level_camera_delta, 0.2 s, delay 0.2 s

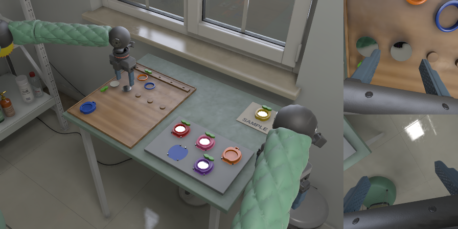R 241 726 529, 0 100 0, 57 0 -82, 110. L -226 930 1254, 0 100 0, 79 0 -61, 67. Camera 995, -2 67 74, 100 2 0

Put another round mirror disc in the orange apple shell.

R500500500500500500500 L500524499500500500493
